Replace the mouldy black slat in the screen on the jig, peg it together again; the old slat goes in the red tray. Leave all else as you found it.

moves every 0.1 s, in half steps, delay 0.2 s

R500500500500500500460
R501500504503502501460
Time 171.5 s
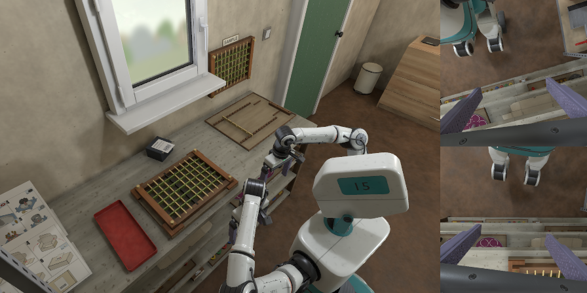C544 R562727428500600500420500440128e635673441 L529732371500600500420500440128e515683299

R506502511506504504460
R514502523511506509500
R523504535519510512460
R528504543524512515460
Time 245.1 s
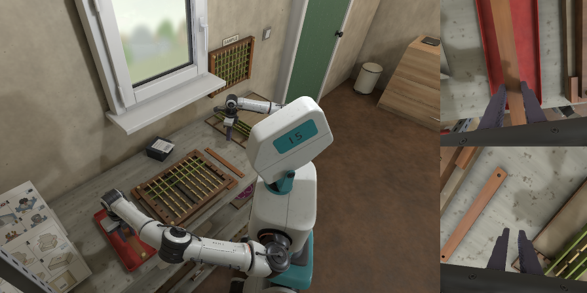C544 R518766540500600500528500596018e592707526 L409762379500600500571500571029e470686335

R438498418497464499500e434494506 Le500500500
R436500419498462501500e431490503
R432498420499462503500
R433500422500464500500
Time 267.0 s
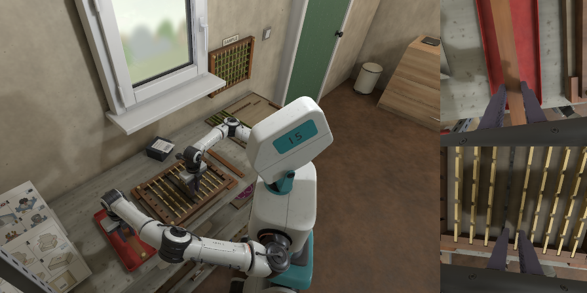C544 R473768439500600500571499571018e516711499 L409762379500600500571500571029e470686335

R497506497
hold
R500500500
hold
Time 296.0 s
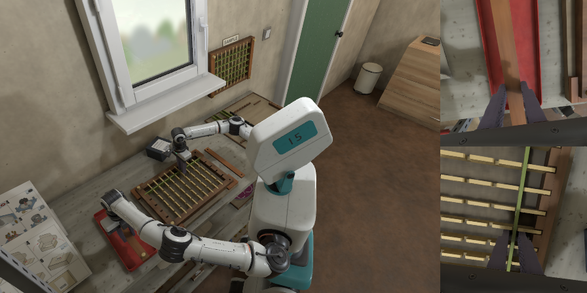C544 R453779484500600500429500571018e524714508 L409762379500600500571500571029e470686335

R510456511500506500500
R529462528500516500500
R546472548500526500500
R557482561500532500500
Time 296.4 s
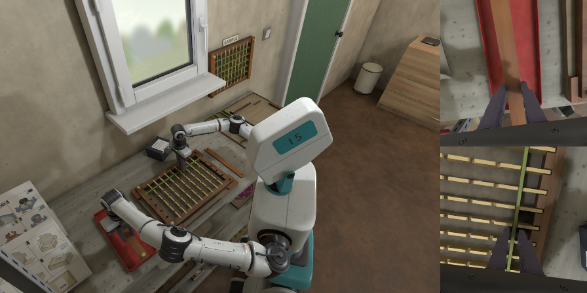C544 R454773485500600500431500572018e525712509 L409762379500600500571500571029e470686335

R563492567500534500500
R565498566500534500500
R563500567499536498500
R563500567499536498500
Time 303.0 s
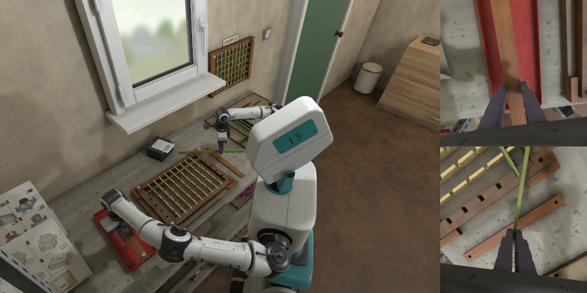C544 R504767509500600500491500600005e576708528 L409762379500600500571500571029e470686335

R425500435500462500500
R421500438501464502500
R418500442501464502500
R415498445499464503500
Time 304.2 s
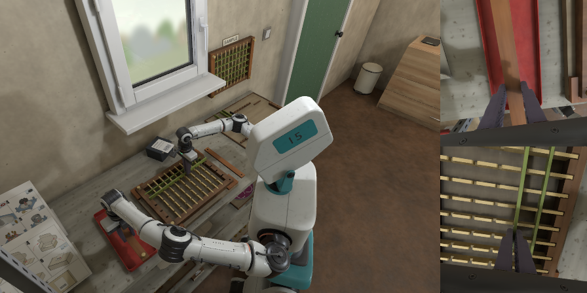C544 R461771476500600500429500571005e527712511 L409762379500600500571500571029e470686335

hold
R500502500
R500506500
R500512500
R500514500
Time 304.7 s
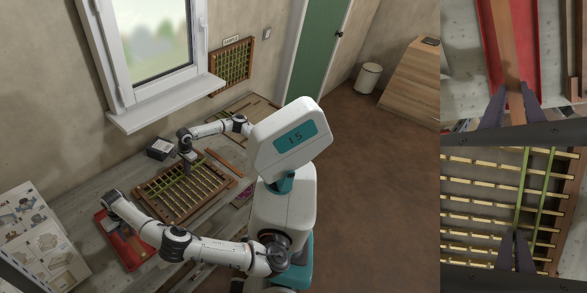C544 R461772476500600500429500571005e527713511 L409762379500600500571500571029e470686335

R500516500
R500518500
R500518500
R501516502
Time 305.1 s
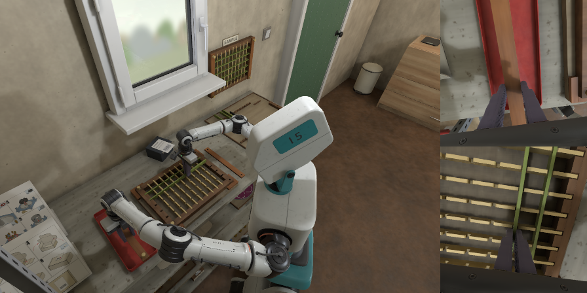C544 R461776476500600500429500571005e527714511 L409762379500600500571500571029e470686335

R501510502
hold
hold
R500502500499500498513
hold
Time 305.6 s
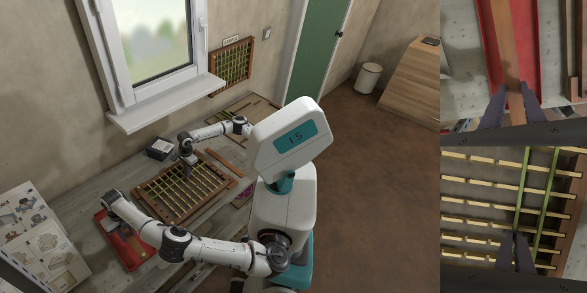C544 R461778476499600500429500571005e528715511 L409762379500600500571500571029e470686335

hold
R502502499502500499500
hold
R500500500
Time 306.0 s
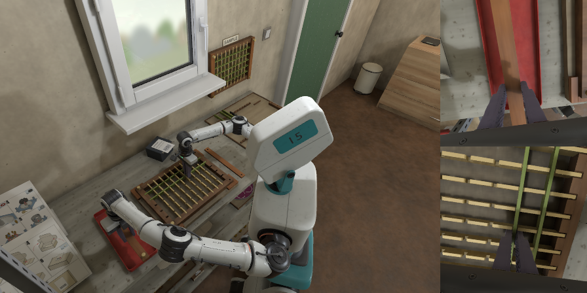C544 R461778476500600499429501571017e528716511 L409762379500600500571500571029e470686335

R498488501
R498468501
R508456512500506500500
R528460533500516500500
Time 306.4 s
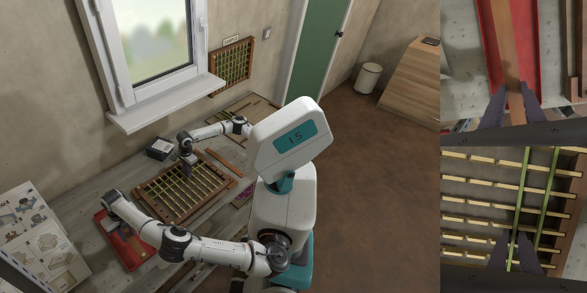C544 R461777476500600500429500571018e528715511 L409762379500600500571500571029e470686335

R544472555500524500500e550484535
R556484570500532500500e566486543 Le497504499
R560492575500536500500
R561498578499536498500
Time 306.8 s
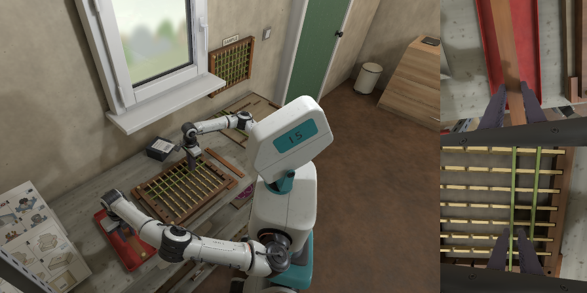C544 R468769485500600500440500580018e534711515 L409762379500600500571500571029e470686335

R561498578499536498500
R563500578500536500500
R563500578500534500500
R561500578499534498500
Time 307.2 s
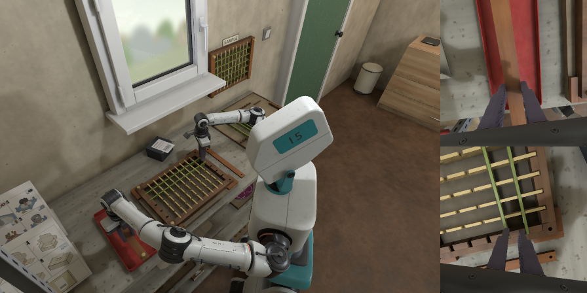C544 R482768503500600500465500594018e551710524 L409762379500600500571500571029e470686335

R561500578499536498500
R561500578500536500500
R563500578502536499500
R561500578501536497500
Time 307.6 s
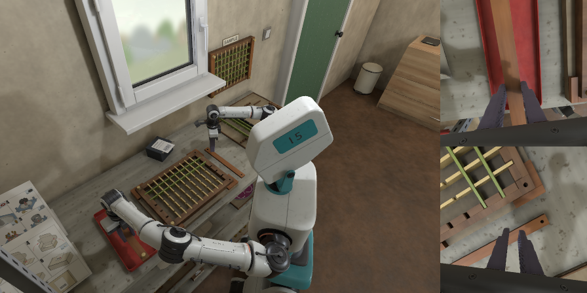C544 R494768518500600499488500599018e568710527 L409762379500600500571500571029e470686335

R560502576500536500500
R560502576500536500500
R561500578500536500500
R561500578500534500500
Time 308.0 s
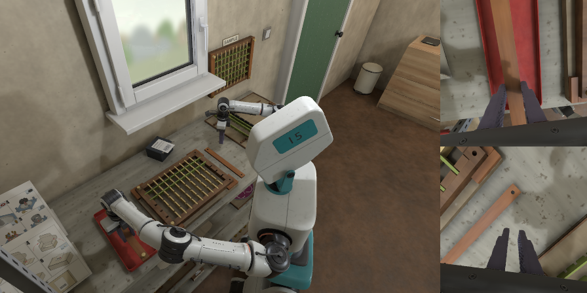C544 R509769537500600500519500598018e582708528 L409762379500600500571500571029e470686335

R561500578502534499500
R561502578501536497500
R561504578502536499500
R560508576502534499500
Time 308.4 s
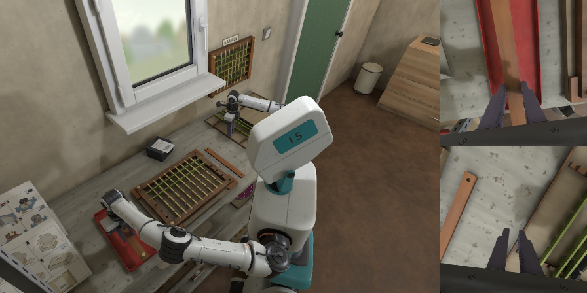C544 R521768553500600500542501591018e591707526 L409762379500600500571500571029e470686335

R556516570500532500500
R545526556500526500500
R530528538502518499500
R515524520
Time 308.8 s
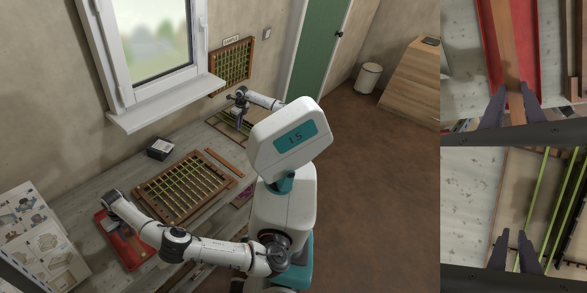C544 R535771571500600499567501575018e594706525 L409762379500600500571500571029e470686335

R505514509502502499500
R501506502
hold
hold
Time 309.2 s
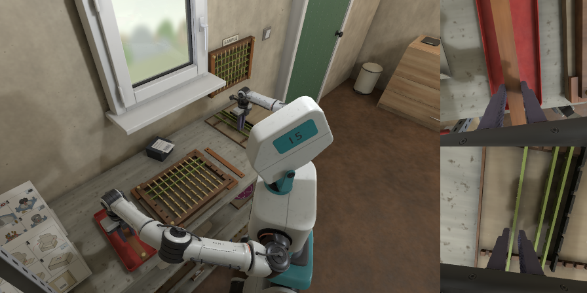C544 R538776575500600500571500571018e595707525 L409762379500600500571500571029e470686335

hold
R499508498
R499518498
R500528500
R498532501
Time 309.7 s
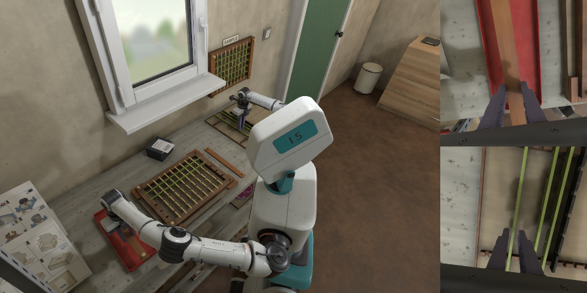C544 R538776575500600500571500571018e595707525 L409762379500600500571500571029e470686335

R499524498
R500516500
hold
R500502500
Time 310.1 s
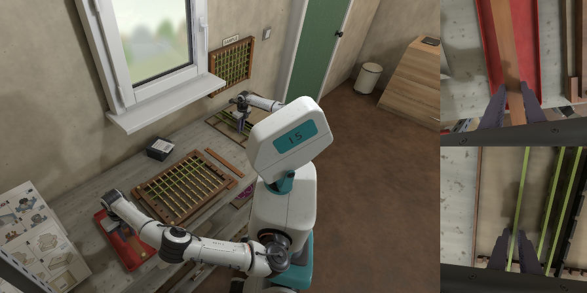C544 R538782575500600500571500571018e594707526 L409762379500600500571500571029e470686335

hold
R500500500500500500482
hold
hold
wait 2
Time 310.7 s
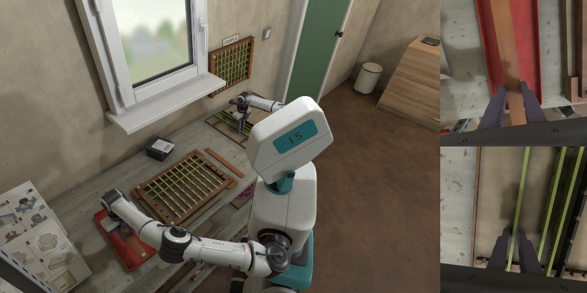C544 R538783575500600500571500571018e594707526 L409762379500600500571500571029e470686335

hold
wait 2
R500492500
R500482500
R500472500
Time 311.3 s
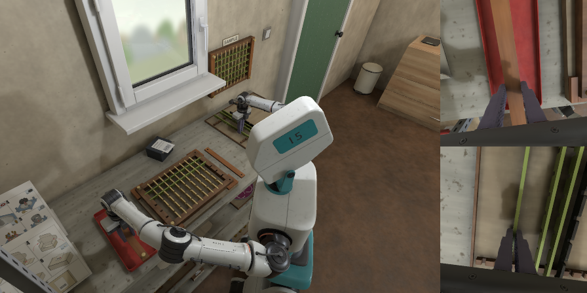C544 R538783575500600500571500571005e594707526 L409762379500600500571500571029e470686335

R499462498
R497448491500496500500
R491440475500490500500
R479454446500480500500
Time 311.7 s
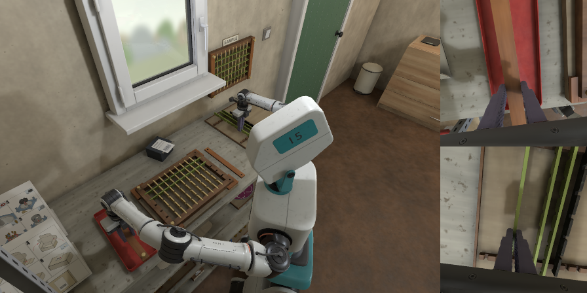C544 R538779575500600500571500571005e595707525 L409762379500600500571500571029e470686335

R465476417500470500500
R458490404498464501500e509504497 Le500500500
R458498402497462499500
R454500404497464499500
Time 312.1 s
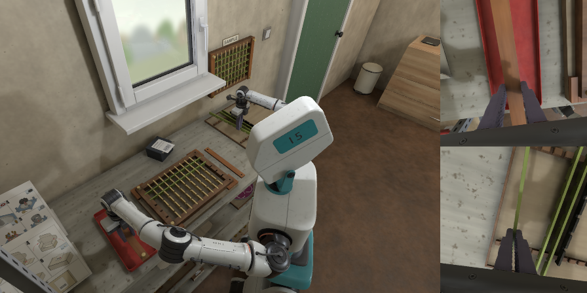C544 R534768566500600501562499579005e598705525 L409762379500600500571500571029e470686335

R452502404498464501500
R450500405498462501500
R451500407498462501500
R447500408498464501500
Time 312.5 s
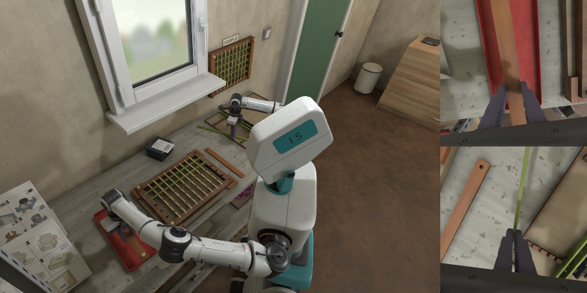C544 R523767542500600501534499594005e596706525 L409762379500600500571500571029e470686335

R446500411498464501500
R444500411500462500500
R442500412500462500500e427504508
R441500415498464501500e420502502
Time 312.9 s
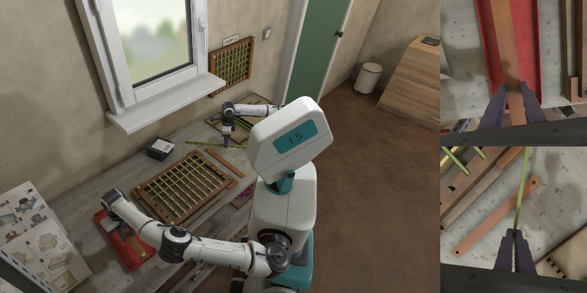C544 R512767522500600500506500600005e587708527 L409762379500600500571500571029e470686335

R437498416498464501500e415502498
R438500418498462501500
R436500419500462500500
R432500420501464502500
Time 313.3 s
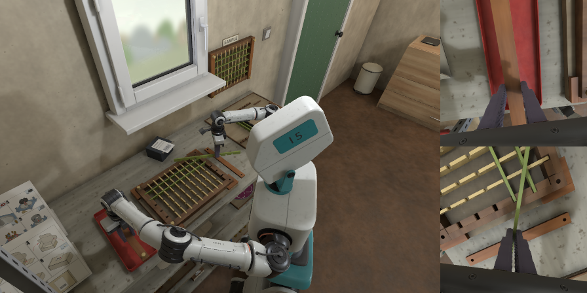C544 R499767502500600500477500597005e569709527 L409762379500600500571501571029e470686335

R430500421499464503500
R431500422498464501500
R430500427500464500500
R438508437501470502500
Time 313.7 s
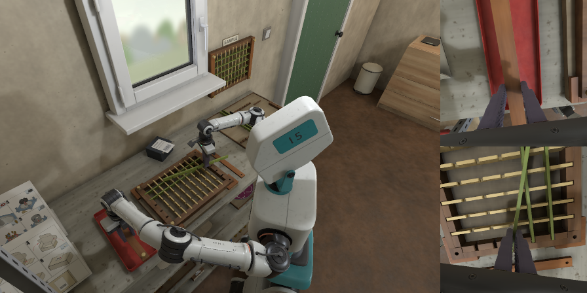C544 R486767486500600500454500589005e547711522 L409762379500600500571500571029e470686335

R451516449499476503500
R471520470499486503500
R488520489499494503500
R497514497
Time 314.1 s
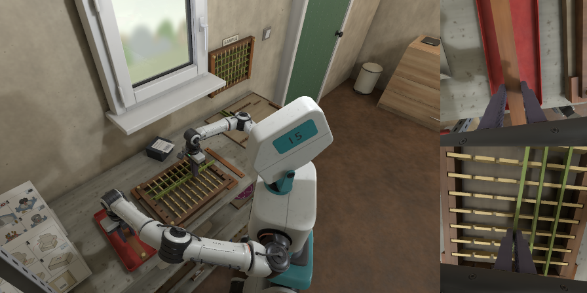C544 R471769470501600500431500573005e531712513 L409762379500600500571500571029e470686335

hold
hold
hold
R501502502
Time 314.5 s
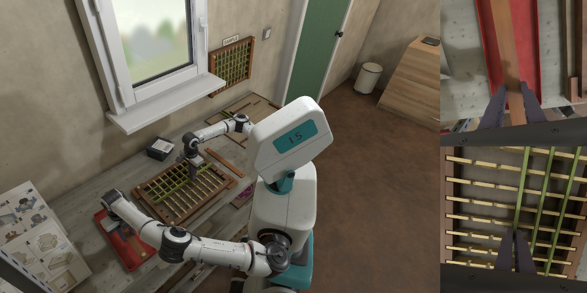C544 R469772468500600500429500571005e530713512 L409762379500600500571500571029e470686335

R501506502
R500510500
R500514500
R500518500
R500520500
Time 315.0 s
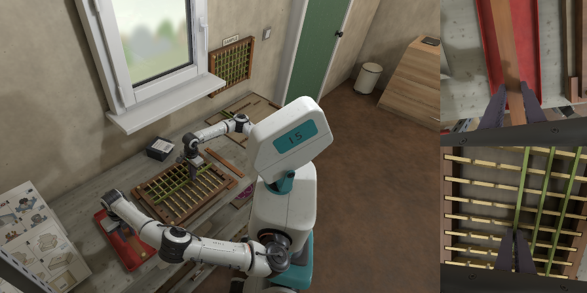C544 R469773468500600500429500571005e530714512 L409762379500600500571500571029e470686335

R500518500
R500514500
hold
R500502500
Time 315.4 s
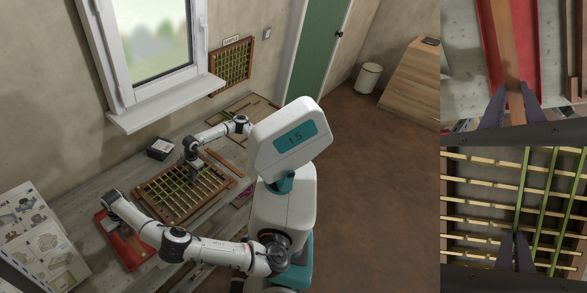C544 R469777468500600500429500571005e530716512 L409762379500600500571500571029e470686335

hold
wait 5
R499500498500500500513
hold
hold
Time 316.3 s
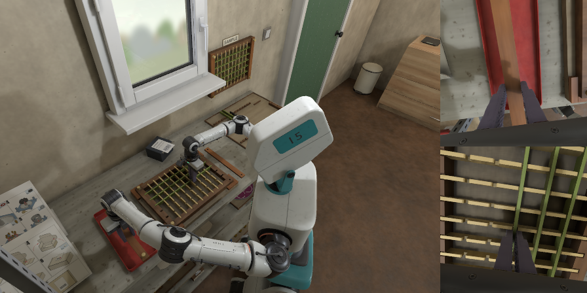C544 R469778468500600500429500571005e530716512 L409762379500600500571500571029e470686335

hold
hold
hold
R500490500
R500468500
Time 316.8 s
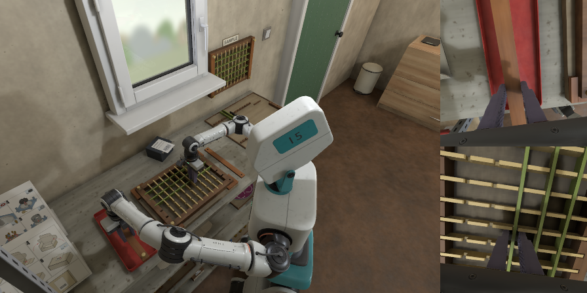C544 R469778468500600500429500571018e530716512 L409762379500600500571500571029e470686335

R509456514500504500500
R525460536500514500500
R539474558500522500500
R551484573500528500500e566486538
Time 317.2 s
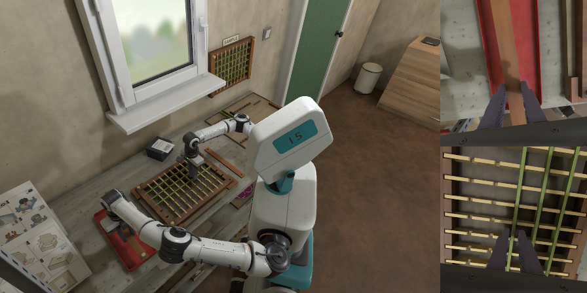C544 R470772470500600500431500573018e530714513 L409762379500600500571500571029e470686335

R556492582499532498500e580488540
R559496585499534498500
R559500585500534500500
R559500583500532500500
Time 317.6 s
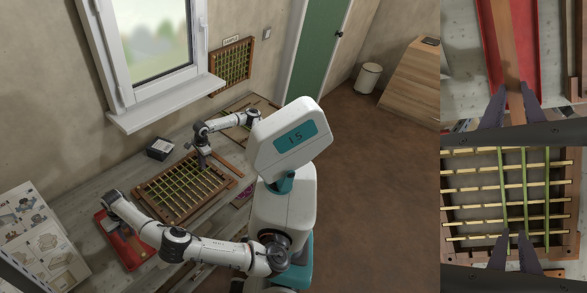C544 R480768485500600500446500584018e545711521 L409762379500600500571500571029e470686335

R559500585501532497500
R557500586501534497500
R557500584500534500500
R559500583500532500500
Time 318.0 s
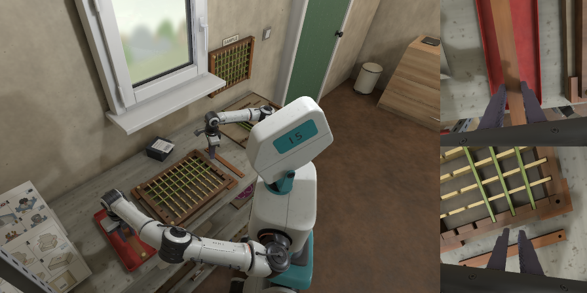C544 R495768506500600500473500596018e564710527 L409762379500600500571500571029e470686335

R559500585500532500500
R557500586502534499500
R557500586501534497500
R557500586499532498500
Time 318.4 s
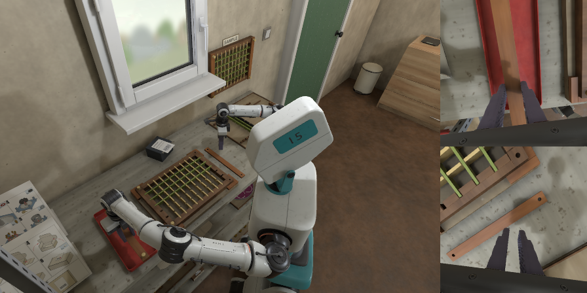C544 R508768525499600499498501600018e581709528 L409762379500600500571500571029e470686335

R559500583500532500500
R559500583502532499500
R557500584502532499500
R557502586502534499500
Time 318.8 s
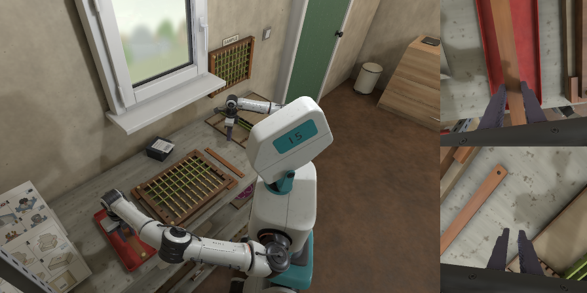C544 R520768544500600499524501597018e592707526 L409762379500600500571500571029e470686335

R559502585502534499500
R557502586502532499500
R557504584502532499500
R556508582500532500500
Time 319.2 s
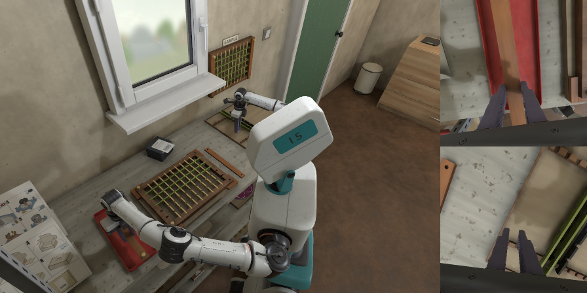C544 R533769563500600499548500588018e597706525 L409762379500600500571500571029e470686335

R551516575502528499500
R540526560502524499500
R526528540502516499500
R514524521
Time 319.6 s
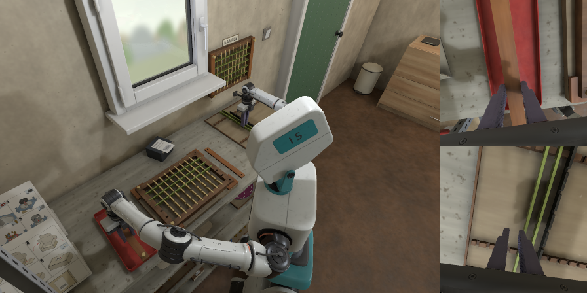C544 R545771580500600499567501575018e596706525 L409762379500600500571500571029e470686335

R505516509502502499500
hold
hold
hold
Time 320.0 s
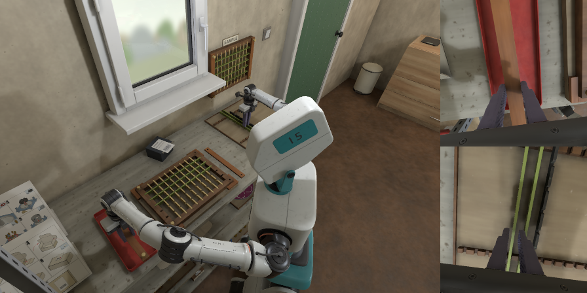C544 R548776585500600500571500571018e594707526 L409762379500600500571500571029e470686335

R500508500
R500516500
R500526500
R498532501
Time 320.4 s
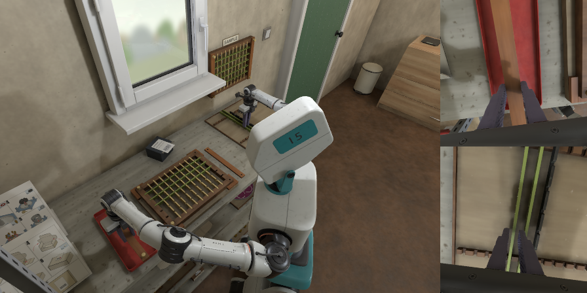C544 R548776585500600500571500571018e594707526 L409762379500600500571500571029e470686335

R498526501
R500516500
hold
hold
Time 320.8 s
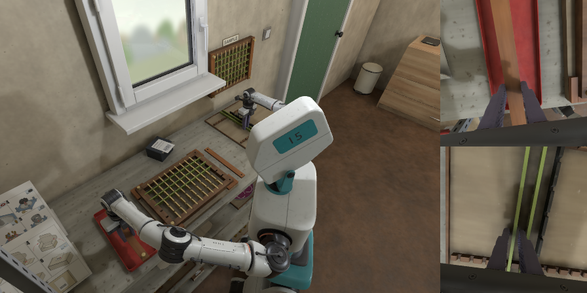C544 R548782585500600500571500571018e593707526 L409762379500600500571500571029e470686335

R500500500500500500482
hold
hold
hold
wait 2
